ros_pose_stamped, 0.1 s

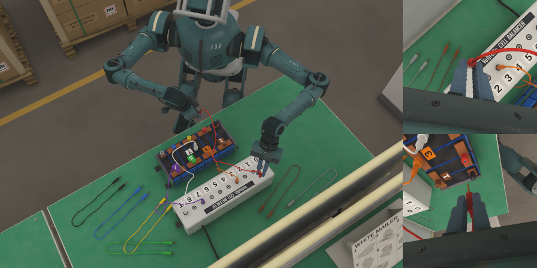R 390 46 267, -25 33 -91, -80 -60 1, 10. L 580 351 252, 53 -4 -85, -16 -99 -6, 10. Base. Camera 1151 318 1617, -44 -15 -88, -25 97 -4
right_pose: {position: {x: 0.3896, y: 0.0459, z: 0.2671}, orientation: {x: -0.872, y: 0.440, z: 0.192, w: 0.093}}
right_gripper: {position: 0.0104}
left_pose: {position: {x: 0.5798, y: 0.3506, z: 0.2521}, orientation: {x: -0.957, y: 0.085, z: -0.277, w: 0.005}}
left_gripper: {position: 0.0104}
base: {forward: 0.0000, left: 0.0000, turn_left: 0.000}

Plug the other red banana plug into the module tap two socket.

right_pose: {position: {x: 0.3869, y: 0.0574, z: 0.2333}, orientation: {x: -0.880, y: 0.381, z: 0.257, w: 0.118}}
right_gripper: {position: 0.0005}
left_pose: {position: {x: 0.5805, y: 0.3286, z: 0.2197}, orientation: {x: -0.946, y: 0.113, z: -0.303, w: -0.021}}
left_gripper: {position: 0.0000}
base: {forward: -0.0001, left: -0.0001, turn_left: 0.000}
